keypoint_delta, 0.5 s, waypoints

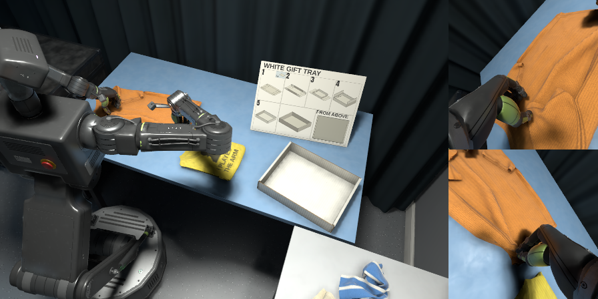R -182 1062 976, 1 98 -21, -10 21 97, 0, tips 13 44 124, 22 50 126, 5 54 128, -12 47 122, -27 49 109. L -486 1053 1082, 0 100 -1, -55 -1 -83, 31, tips 15 -24 125, 21 -70 126, 4 -70 125, -13 -70 122, -27 -72 109. Base. Camera 1892, 1 78 63, 100 -1 0

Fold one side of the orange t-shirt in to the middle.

R500500500500500501500500501t506535481i496479489m500485492r500500500l500500500 L500520496500500495500500505t500500500i500500500m500500500r500500500l500500500 B500500501
